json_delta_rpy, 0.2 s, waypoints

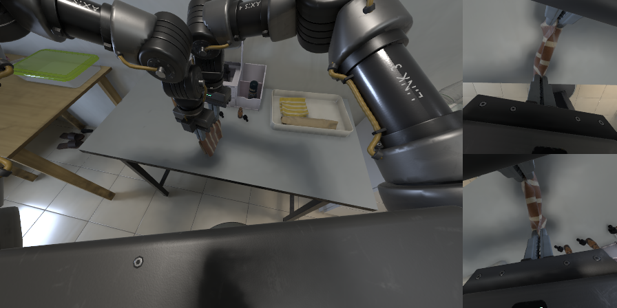R 550 18 140, -4 3 -100, 48 88 0, 4. L 460 67 139, 5 -3 -100, -48 -88 0, 3. Base. Head -5 58. Camera 119 -6 555, 53 -5 -85, -9 -100 0

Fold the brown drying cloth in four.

{"right": {"position": {"x": -3.2, "y": -3.7, "z": 18.8}, "rotation": {"roll": 0.0, "pitch": 0.0, "yaw": -5.0}, "grip": 0.03}, "left": {"position": {"x": 2.6, "y": 3.9, "z": 18.8}, "rotation": {"roll": 0.0, "pitch": 0.0, "yaw": -5.0}, "grip": 0.00}, "head": {"pan": -0.1, "tilt": 0.0}}
